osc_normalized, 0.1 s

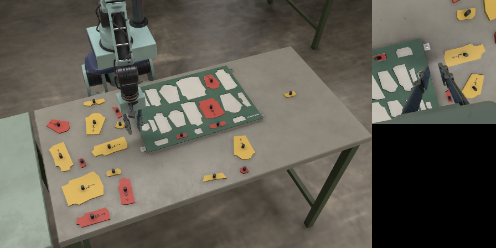R 450 -44 58, 0 0 -100, 6 -100 0, 30. Base. Camera 1439 -222 1222, -61 24 -76, 35 93 2

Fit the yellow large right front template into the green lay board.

[0.015, -0.161, -0.012, -0.002, 0.001, -0.140, 0.57, 0.000, 0.000, 0.000]
